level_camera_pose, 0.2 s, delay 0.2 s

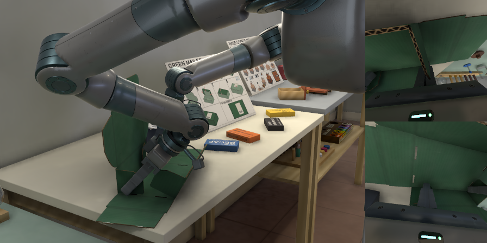R -106 471 1240, -37 93 -8, -18 -15 -97, 0. L -151 479 1056, -65 74 16, -23 0 -97, 2. Base. Camera 1278, 0 27 96, 100 2 0
R473618560463593492482485403000 L462620514435574516477500403002 B500500500

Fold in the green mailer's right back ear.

R487613569480598502477497403000 L462623514434573516476500403000
